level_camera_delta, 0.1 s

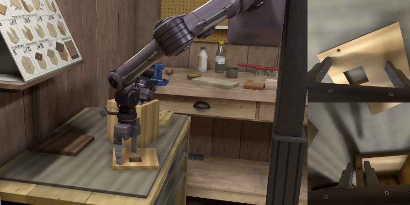R -76 516 1713, -24 88 -40, 86 0 -52, 22. L -81 555 1363, 0 100 0, 39 0 92, 110. Base. Camera 595, 1 26 97, 100 -2 0

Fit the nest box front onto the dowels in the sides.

R500500500500500500500 L517509497500492498501 B500500500
